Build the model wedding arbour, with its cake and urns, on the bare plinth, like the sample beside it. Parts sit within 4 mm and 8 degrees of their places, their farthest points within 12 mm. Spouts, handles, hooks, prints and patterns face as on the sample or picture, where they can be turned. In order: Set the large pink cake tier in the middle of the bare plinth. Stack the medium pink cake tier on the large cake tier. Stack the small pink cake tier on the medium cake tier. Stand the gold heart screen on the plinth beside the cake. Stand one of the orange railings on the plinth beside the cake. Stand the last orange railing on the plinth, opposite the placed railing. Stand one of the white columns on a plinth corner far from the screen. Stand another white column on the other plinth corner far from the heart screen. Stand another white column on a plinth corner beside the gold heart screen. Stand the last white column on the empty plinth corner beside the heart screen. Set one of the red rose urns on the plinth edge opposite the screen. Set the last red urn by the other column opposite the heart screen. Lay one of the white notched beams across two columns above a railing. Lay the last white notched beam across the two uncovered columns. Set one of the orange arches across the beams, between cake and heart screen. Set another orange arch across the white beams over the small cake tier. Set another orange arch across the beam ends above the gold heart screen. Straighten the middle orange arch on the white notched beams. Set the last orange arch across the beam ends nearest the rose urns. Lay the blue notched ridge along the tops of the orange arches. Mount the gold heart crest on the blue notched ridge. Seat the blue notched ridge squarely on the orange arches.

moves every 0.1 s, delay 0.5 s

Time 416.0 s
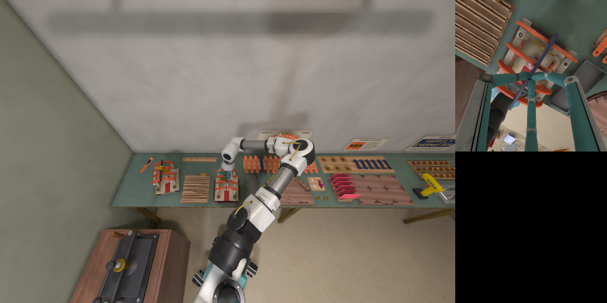C553 R498745373493600500600507503000t500492698i504504699m495504698e579635345 E441553

hold
R500501498t500518493i478486488m521487489
R501503497t500521491i475484486m524485487
R501504497m525485487
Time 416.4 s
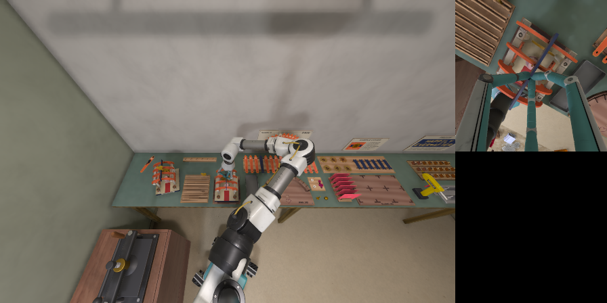C553 R498745373493600500600507503000t500492699i504504699m495504698e579635345 E441553

R501505497
R502507497i475483486
R502508497
hold
Rt500521492
hold
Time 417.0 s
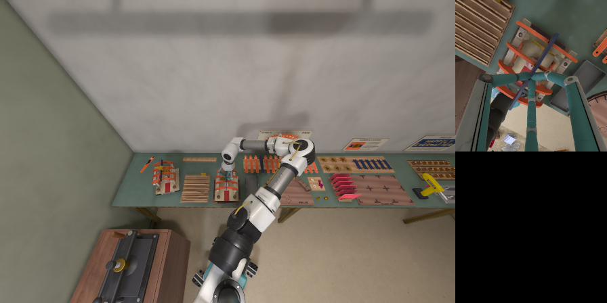C553 R498745373493600500600507503000t500493698i503504699m496504698e580635345 E441553

hold
R501503498
R500500498
R500499500
hold
R500501500
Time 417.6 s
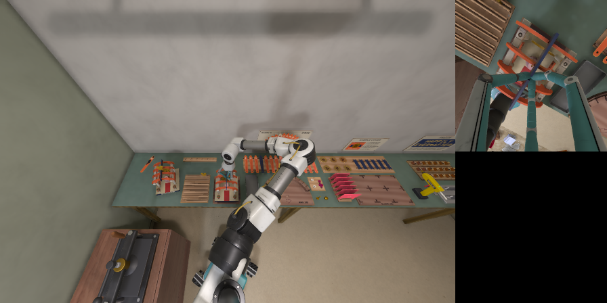C553 R498745373492600500600508503000t500493698i503504699m496504698e580635345 E441553

R500503500
R500505500
R500507500
R501509500
R501510499
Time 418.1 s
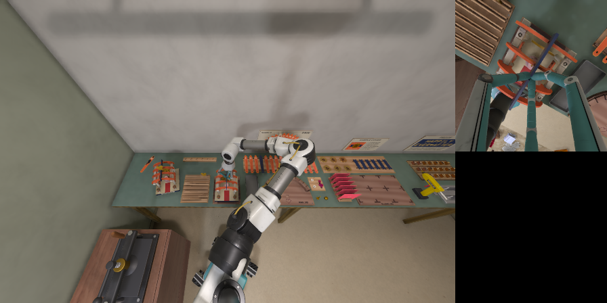C553 R498745373493600500600507503000t500493698i503504699m496504698e580635345 E441553

R501510499
hold
Rm524484487
hold
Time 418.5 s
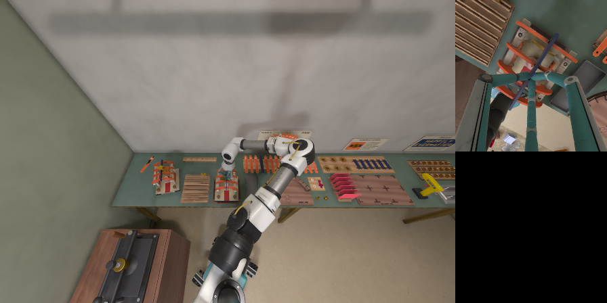C553 R498745374493600500600507503000t500493698i503504699m496504698e579635346 E441553

hold
R500505499t500520492i477484487m523485488
R500501498t500519493i478485488m522486489
R500499498t500518493m521486489
R500498499i479486489m520487490
R500498500t500517494
R500498501i480486489
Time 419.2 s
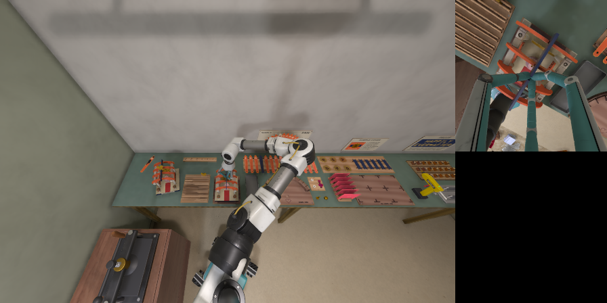C553 R498746374492600500600508503000t500493698i503504698m496504698e580635346 E441553

Rm520487490
hold
Rm519488490
hold
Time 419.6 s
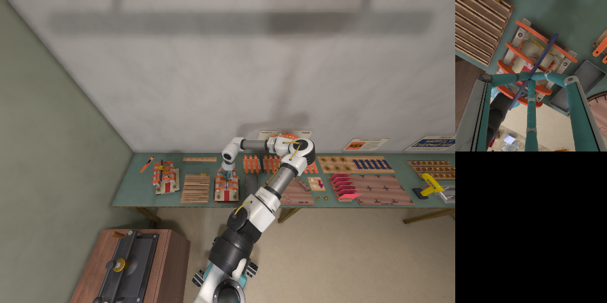C553 R499745373493600500600507503000t500493698i503504699m495504698e580635345 E441553

Ri480487490
hold
R500499498
R500500497
R501500496t500509497i490493495m510494496
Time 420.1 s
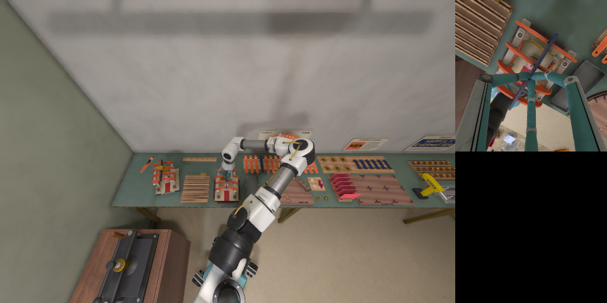C553 R498745373493600500600507503000t500492698i503504699m495504698e579635345 E441553

Rt500500499i499500500m500500501
Rt500499500i501500500m499500500
R500500497t500499500i501501500m499501500
Rt500499500i501501499m498501499
Rt500498500i502501500m498501500
Rt500495500i507503500m495502500
Rt500494501m495502501
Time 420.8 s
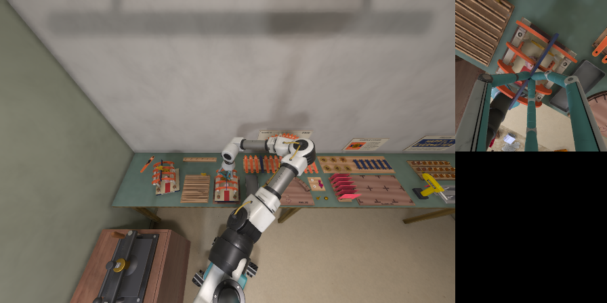C553 R499745373493600500600507503003t500490698i505505699m494504699e580634344 E441553

Rt500496501m495502501
Rt500500501i502500501
hold
Ri501500500
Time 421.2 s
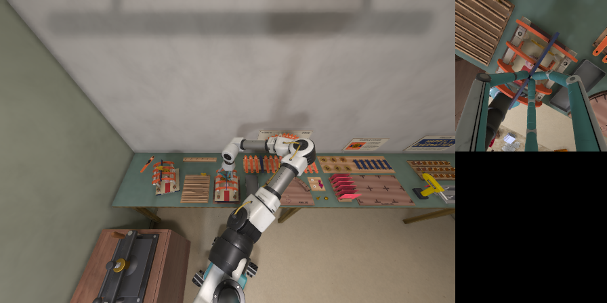C553 R499745372493600500600507503007t500488699i507506699m492506698e580634344 E441553

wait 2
R500491499
R500484497t500503500i498499500m502499500
R499483492500500499500t500506500i496498500m504497500
R499488485500500498500
R498494478500500496500t500506500i496498500m504497500
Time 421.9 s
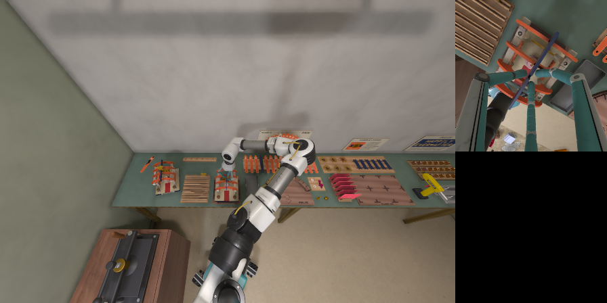C553 R499745372493600500600507503018t500485700i513508699m487508699e579634344 E441553

R498497474500501495500t500506500i497498500m504498500
R497499474501501496500t500506500i497498500m504498500
R498501477500501496500t500504500i496498500m504498500
R499503484i496498501m505497500
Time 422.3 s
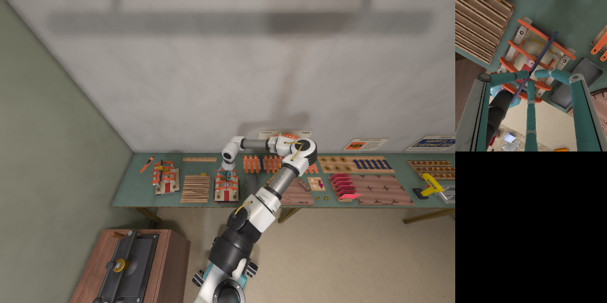C553 R498741371493600500600507503011t500489700i511507699m490506699e580633343 E441553

R499505491i496497500
R500507495t500504499i497498499m502497499
R500509497t500509496i490494495m507494496
R500511498t500514494i483490492m514490494
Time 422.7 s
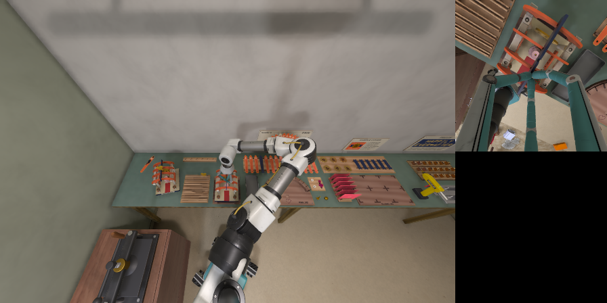C553 R498741364498600500600502502001t500495700i507505699m493504700e579632344 E441553

R500513498t500517493i479487490m518487492
R500515498t500517493
R500517498i480487490
R501518498t500517494
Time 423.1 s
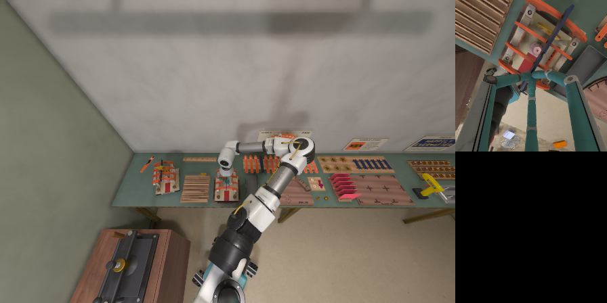C553 R498741361500600500600500502000t500496700i507504700m497504698e578633345 E441553

hold
hold
hold
R502508498e500505502
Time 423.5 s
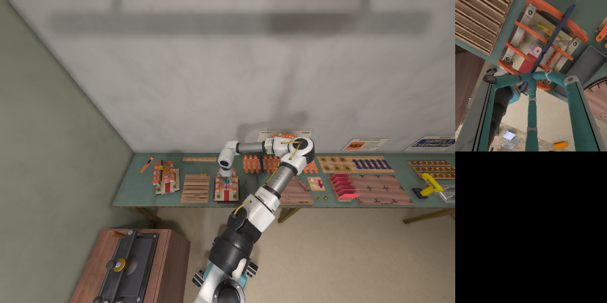C553 R498742362499600501600501502000t500497698i505505700m498505697e578633347 E441553

R502500498t500516494e502503499
R501499498t500510496i487490493m510491496
Rt500498499i498497497m499498500
Rt500490500i506502499m491503501
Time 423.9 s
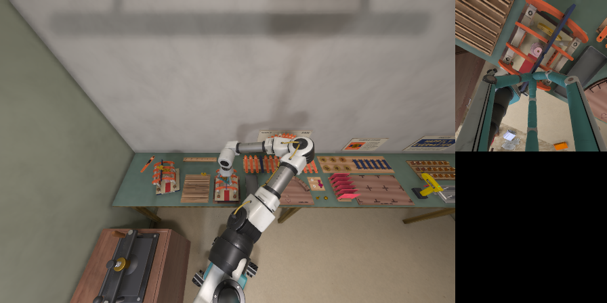C553 R498742363499600501600501502000t500498698i505505700m498505697e578633347 E441553

Rt500490501i506504500m490503502
Rt500491501
Rt500497501
R500498499m499501500
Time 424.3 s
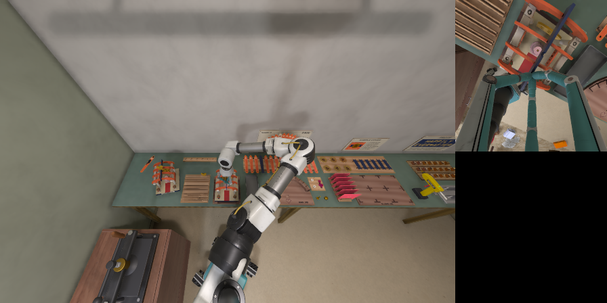C553 R499742362500600500600500502000t500496699i506504700m498504698e579633345 E441553

Rt500501500
hold
hold
R500492499501499500500t500498500i503501500m498501500
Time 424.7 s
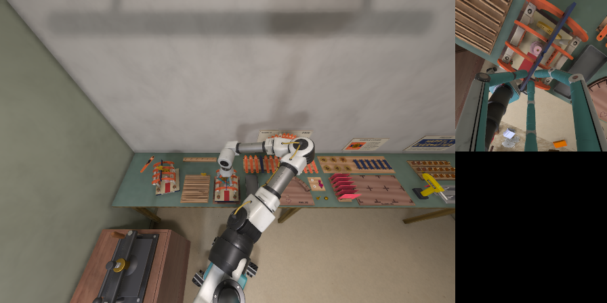C553 R498742361500600500600500502015t500485699i512507699m488507700e579634345 E441553

R498486500501497500500t500497500
R491484505500491500500m498501500
R481488512500484500500
R468499523500475500500
R458509530500467500500
R452517535500462500500
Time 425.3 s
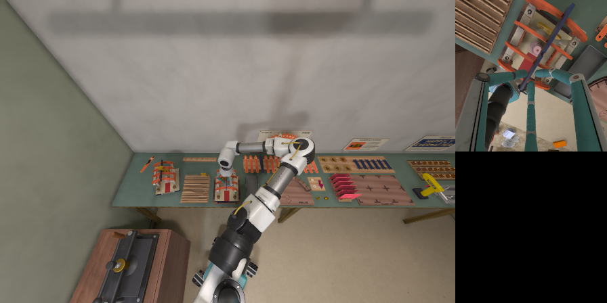C553 R498741361500600500600500502018t500484700i513508699m487508700e579633345 E441553

R449522538500459500500
R449524538501458500500
R448526537501458500500
R449527537501457500500
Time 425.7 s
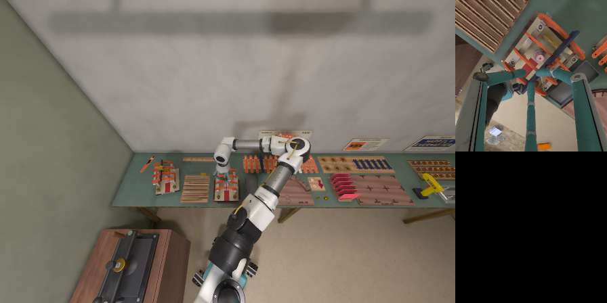C553 R490739368500600500596500528021t500483700i515508699m485509700e573640352 E441553

R450529536501458500500
R455531532501459501500
R461534527501462501500
R471536521501466501500e466526505
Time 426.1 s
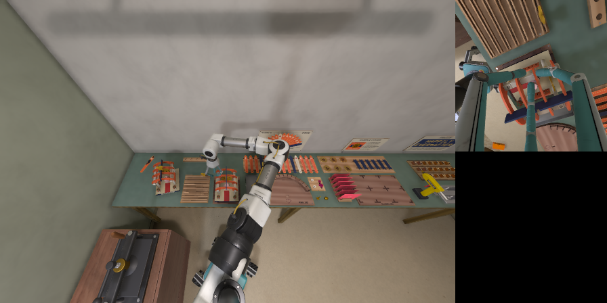C553 R475746379500600499576500565021t500483700i515508699m485509700e563655361 E441553

R479536515502471500500
R488530509502477500500
R494524503501483500500
R498514500501490501500
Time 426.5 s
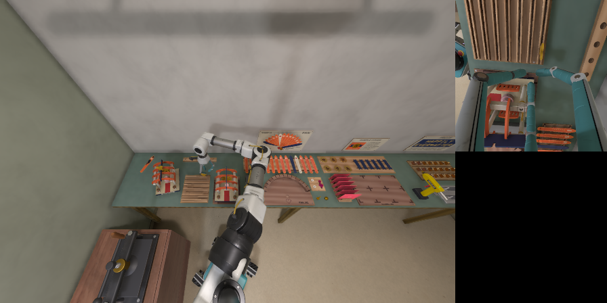C553 R459756391500600499538501593021t500483700i515508699m485508700e546675367 E441553

hold
hold
hold
R501499499500500500500
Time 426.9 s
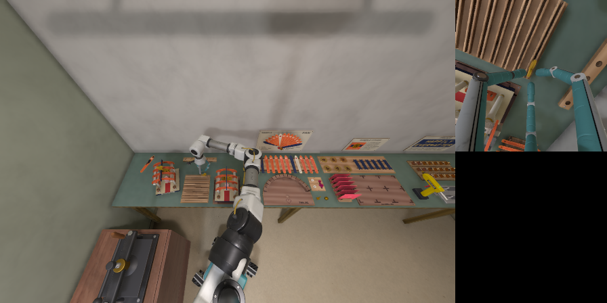C553 R452769396501600500503500600021t500483700i515508699m485508700e535683368 E441553

hold
R501502499
R501507498
R501513498
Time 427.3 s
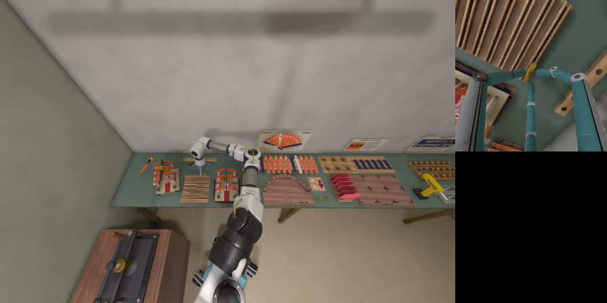C553 R451771397500600500499500600021t500483700i515508699m485508700e535684368 E441553

R500517499
R500518499t500505500i496498500m505497500
R500515499
R500510499500501500500t500505500i496498500
Rt500505500i496498500m505497500
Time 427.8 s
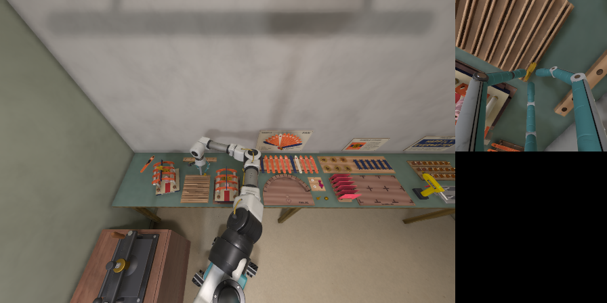C553 R451772397500600500499500600021t500483700i515508699m485508700e535684368 E441553

Rt500505500i496498500m505497500
Rt500501500i496497500m505497500
R501499498i495497500m500500499
hold
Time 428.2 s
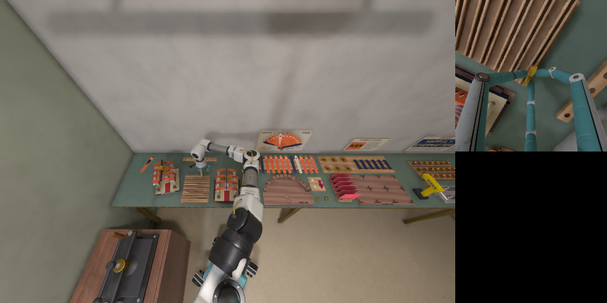C553 R452778397500600500499500600013t500487700i512507699m489506700e534687368 E441553

Ri495497499
Rt500507497i493495496m509494497
Rt500514495i486491493m517490494
Rt500518493i480487490m522487491
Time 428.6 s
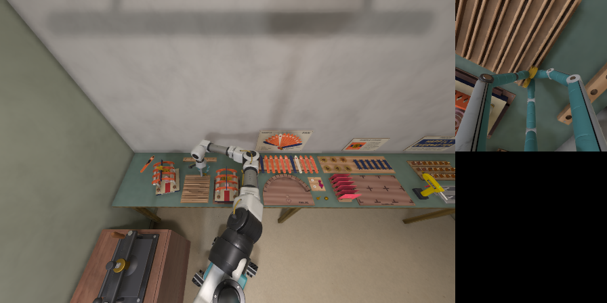C553 R451779397500600500500500600007t500489700i508505700m493505700e534687368 E441553

Ri481487490m519488491
hold
Rm517488491
hold
